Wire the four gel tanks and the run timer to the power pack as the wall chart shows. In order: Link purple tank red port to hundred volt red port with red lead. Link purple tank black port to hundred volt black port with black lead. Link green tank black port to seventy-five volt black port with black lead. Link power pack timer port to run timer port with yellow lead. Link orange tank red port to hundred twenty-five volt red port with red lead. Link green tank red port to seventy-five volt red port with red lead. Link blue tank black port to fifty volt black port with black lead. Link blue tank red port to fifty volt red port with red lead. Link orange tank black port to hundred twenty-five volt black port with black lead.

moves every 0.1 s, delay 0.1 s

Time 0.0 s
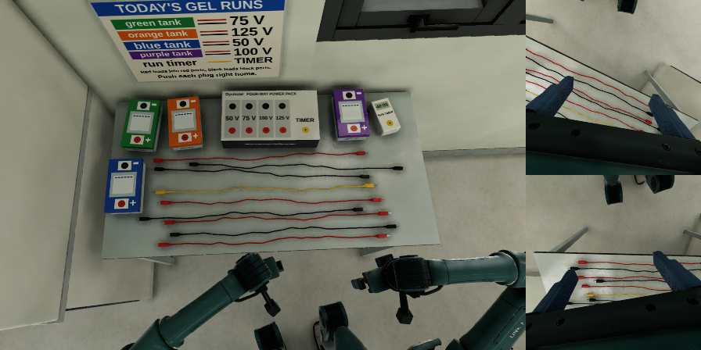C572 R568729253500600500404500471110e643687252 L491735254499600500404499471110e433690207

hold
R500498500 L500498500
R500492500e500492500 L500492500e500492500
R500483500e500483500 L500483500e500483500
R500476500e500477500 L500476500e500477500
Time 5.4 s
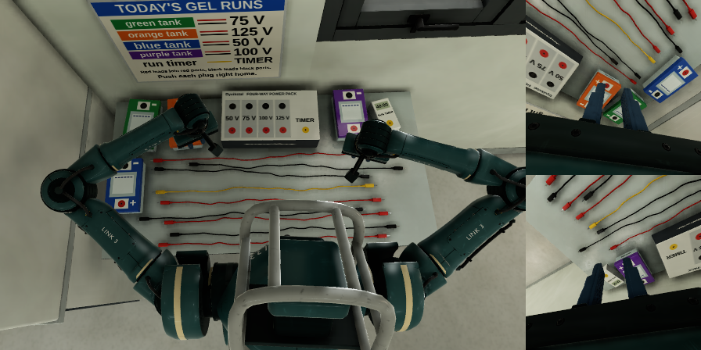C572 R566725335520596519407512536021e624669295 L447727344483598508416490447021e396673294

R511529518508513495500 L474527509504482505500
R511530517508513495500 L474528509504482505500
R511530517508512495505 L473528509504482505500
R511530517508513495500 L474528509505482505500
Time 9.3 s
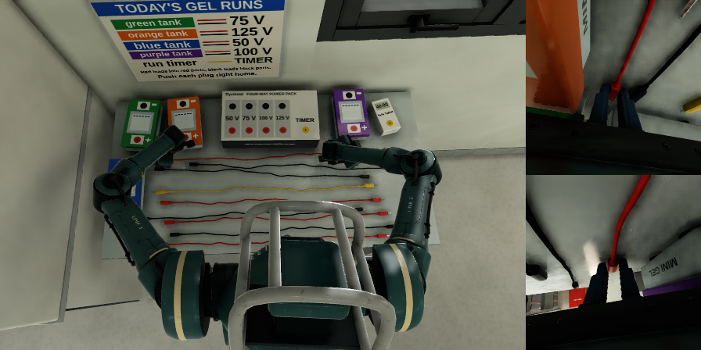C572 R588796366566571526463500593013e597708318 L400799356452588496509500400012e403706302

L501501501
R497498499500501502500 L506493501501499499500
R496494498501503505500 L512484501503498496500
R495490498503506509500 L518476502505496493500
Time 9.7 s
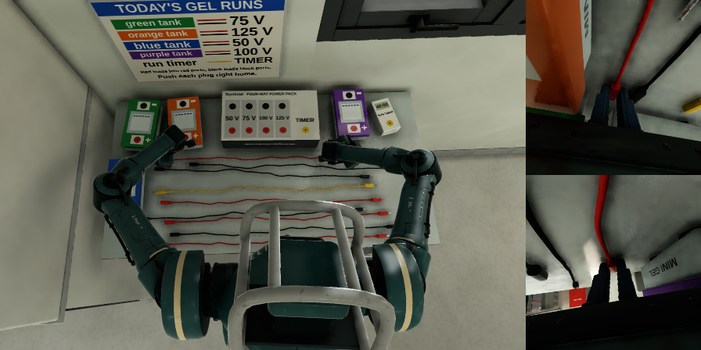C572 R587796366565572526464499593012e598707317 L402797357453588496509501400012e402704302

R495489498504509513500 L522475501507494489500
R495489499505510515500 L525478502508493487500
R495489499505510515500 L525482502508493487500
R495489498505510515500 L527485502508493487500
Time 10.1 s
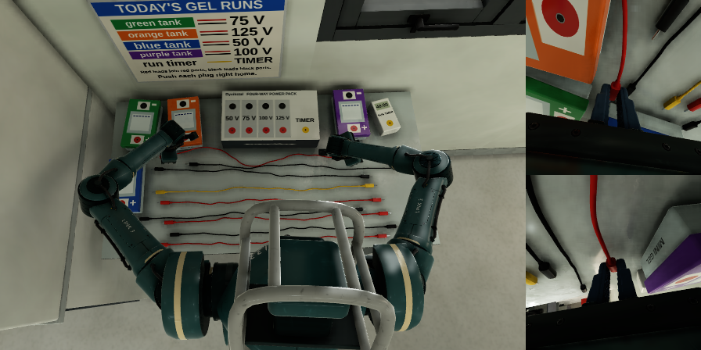C572 R585791365553581523477488597012e606703314 L412787357468595502518509402012e396700297

R495490499504510515500 L527487501509492487500
R496490499504510515500 L528488501509492486500
R497490500505510516500 L528488502509493486500e492495491
R497490500505510516500 L528489502508493487500
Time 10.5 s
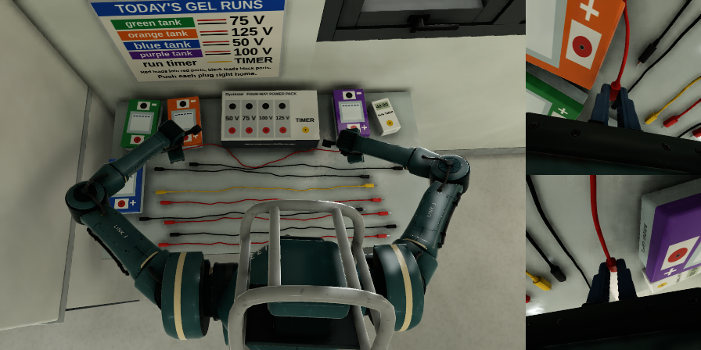C572 R583787364538590522495478597012e614701309 L423782358486598512532516407012e392698293

R498490500505510515500 L528489502508493487500
R498489501505510515500 L528490501508493487500
R499489501504510515500 L528490501509493487500
R500489502504510515500 L528490501509493487500
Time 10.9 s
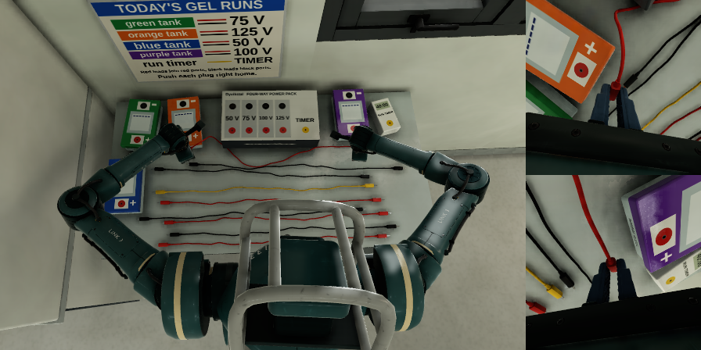C572 R582782365518595525517472594012e622699302 L437777358504597525546520414012e390698289

R500490502505510515500 L528491501509493487500
R501490503505510516500 L529491501509493487500
R502490504505510516500 L529491502509493487500
R502490504504510515500 L529491502509493487500
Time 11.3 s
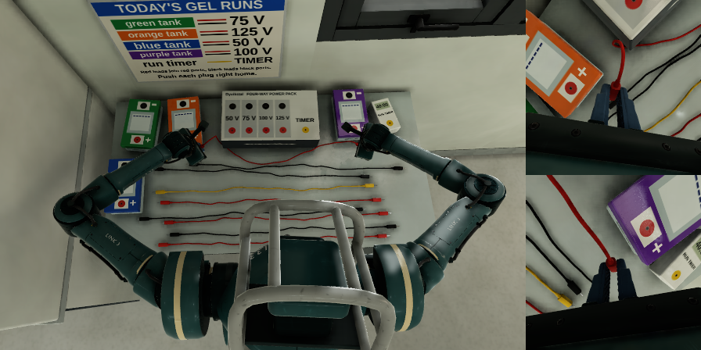C572 R583778365502596529535472589012e628699295 L447773359517592536557521421012e388700287

R502490504505510515500 L528492502509493487500
R503490505505510515500 L528492501509493487500
R503490505505510515500 L529492501509493487500e501506500
R503491505505510515500 L529492501509493487500e502510500
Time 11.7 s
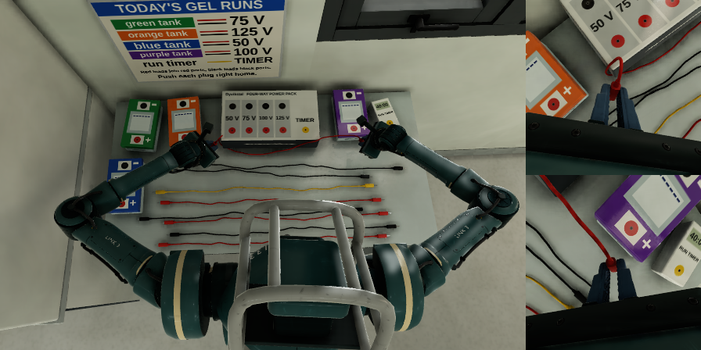C572 R584774367487592537553475581012e633699288 L459770359529582550569518430012e388703286

R503491505505510516500 L529492502508493487500
R503492505504510516500 L529492501508493486500
R504492506504510515500 L530491502509493486500
R504494507505510515500 L530492502510493487500
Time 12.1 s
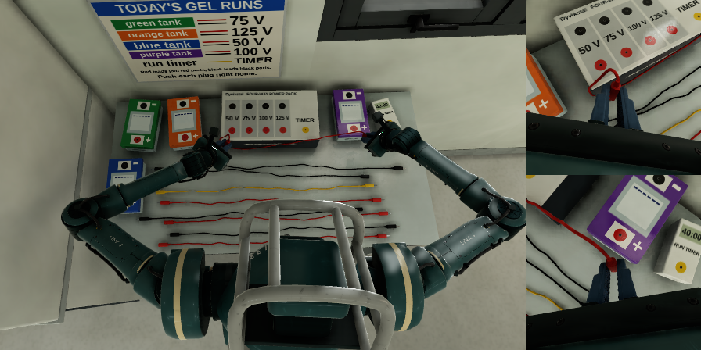C572 R585770370472585545569485571012e636700282 L471767360538569562579511439012e390711286

R505495508505510515500 L532492501510494487500
R505499506504508512500 L530492500508496489500e514547489
R504502503503506508500 L527492499507498493500e521562478
R502504501502505506500 L521494499506499495500e530571468
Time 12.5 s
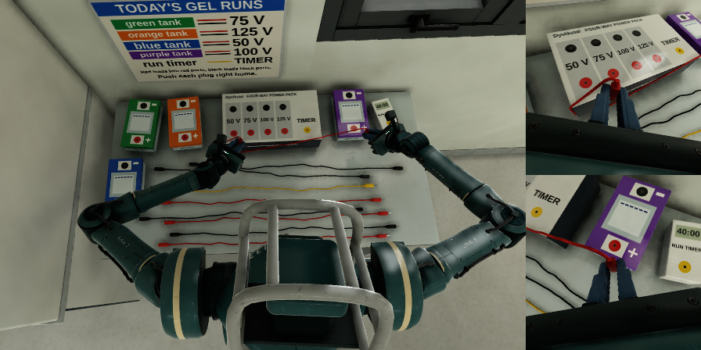C572 R586769373463576554579495561012e638701279 L482765360542556571585503448012e396729282

R501505502502504506500 L519495501505499495500e543574462
R501506502502503505500e500501501 L516498502504498495500e554570458
R500506502501502504500 L513505503504498497500e556555462
R500505501501502502500 L510510502e546536472
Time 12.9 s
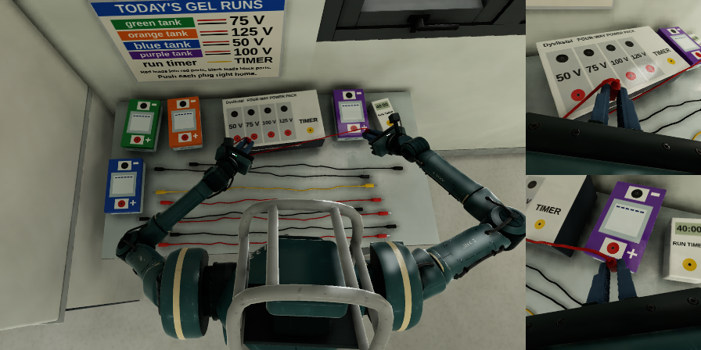C572 R586771373461571558582499557012e637702279 L488765361542550576588499452012e415756266

R500504500 L508506501e527518486
hold
hold
hold
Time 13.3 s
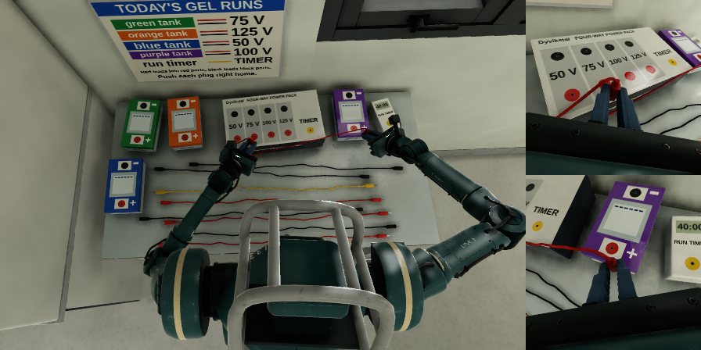C572 R585773374461571559583500556012e637702280 L489768362542548577588500452012e422761262

hold
hold
L510496494500502500500e524512489
L515495489e555523474
L517496489e573523468
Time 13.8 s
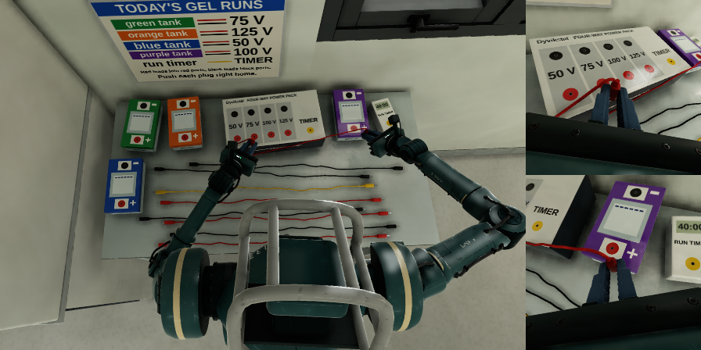C572 R585773374461571559583500556012e637702280 L491767360542548577588499452012e432765257

R501500499500500501500 L515499491501502500500e572514472
R501500500 L511500494e547506483
Le519502494
hold
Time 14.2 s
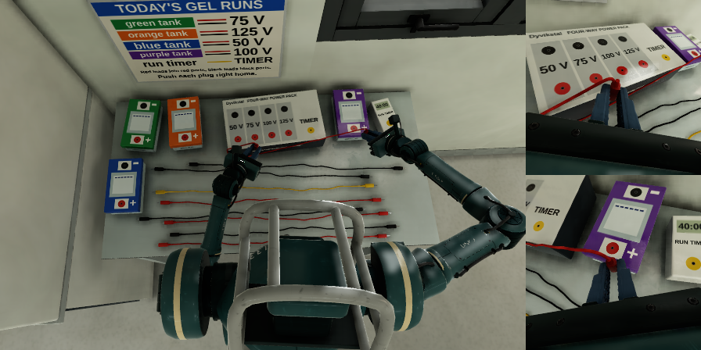C572 R585773374460571559583500556012e637702280 L493768358541548577588500453012e452769248

hold
L498496498
L487496497
L473498495
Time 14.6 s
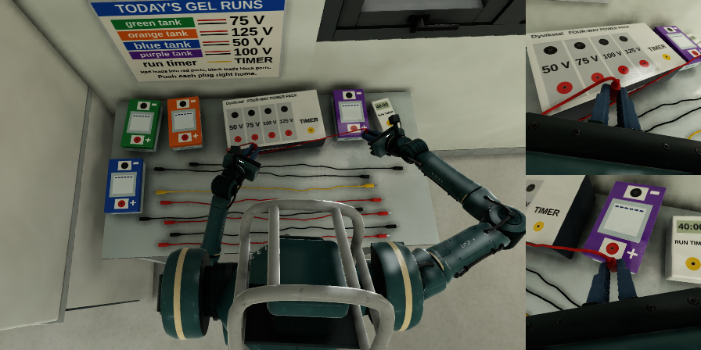C572 R585773374460571559583500556012e637702280 L490767358542548577588500452012e449769248

L463500493
L457502490
L457503488
L458503484
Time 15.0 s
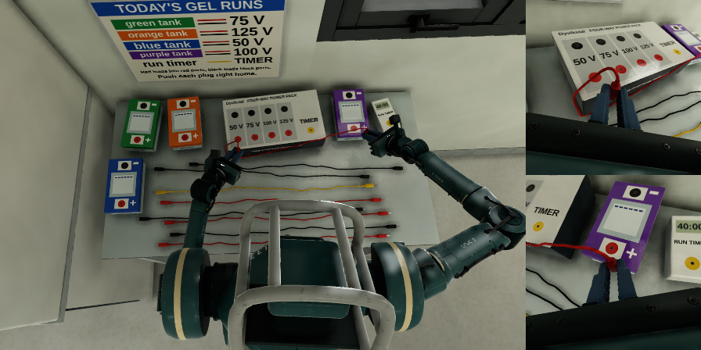C572 R586773374460571559583500556012e637702280 L473768354543548577587500451012e434767242

L459504481
L462505477
L465507473e476484466
L471508469e481483462
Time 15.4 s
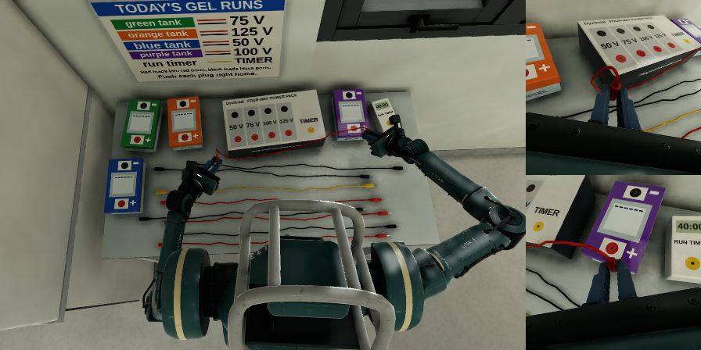C572 R586773374460571559583500556012e637702280 L457770344543548576587500451012e422761230

L477509468e485482461
L486507473e491485469
L493505482
L498503491
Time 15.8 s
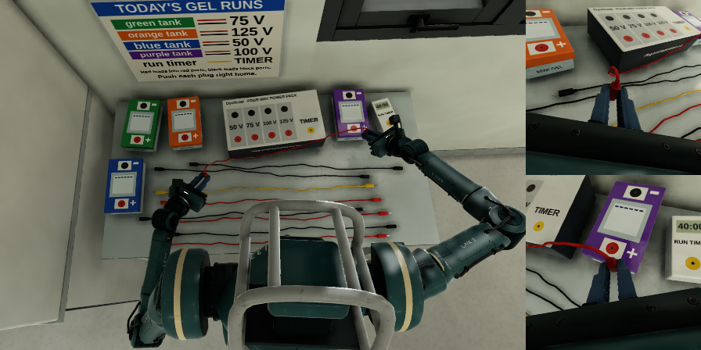C572 R586773374460571559583500556012e637702280 L450773333543548576587500451012e418755217

hold
hold
hold
hold
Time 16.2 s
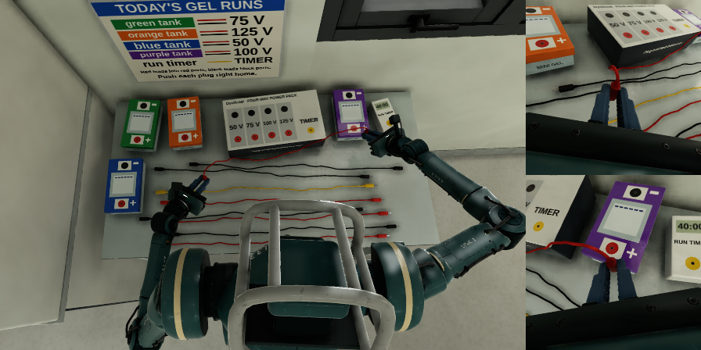C572 R586773374460571559583500556012e637702280 L450774332543548577587500451012e417755216

hold
hold
hold
hold
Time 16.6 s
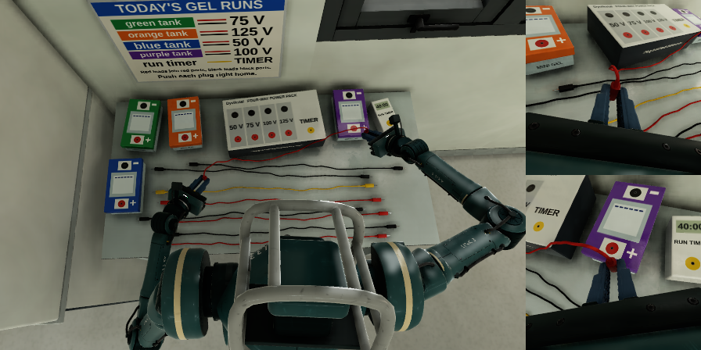C572 R586773374460571559583500556012e637702280 L450774332543548576587500451012e417755216

hold
hold
hold
hold
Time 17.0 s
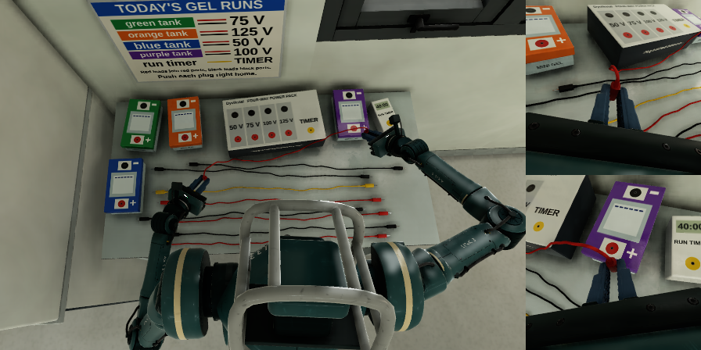C572 R586773374460571559583500556012e637702280 L450774332543548576587500451012e417755216

hold
L503491499500501500500
L507480498500502500500
L516469499500504500500
L525463500500506500500
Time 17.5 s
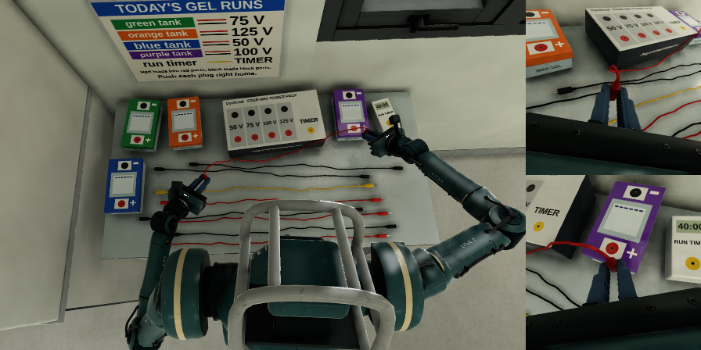C572 R586773374460571559583500556012e637702280 L452768332544548576586500450012e417755218

L533465503500507500500
L539471506500507500500
L543479512500508500500
L544486518500508500500
